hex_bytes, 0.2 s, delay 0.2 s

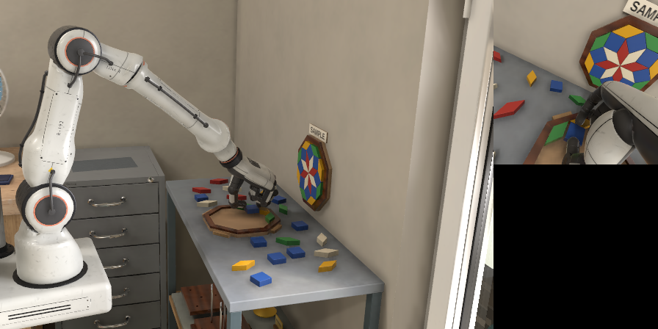R 30 594 1557, -6 97 23, 96 0 28, 15, tips 24 42 155, 25 92 157, 9 63 89, -14 60 80, -31 59 72. Base. Camera 618, 1 28 96, 100 -3 0

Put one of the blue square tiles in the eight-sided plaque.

8098067FE800800800E257F77C08107FB83A812800800800800800800800800800800800800
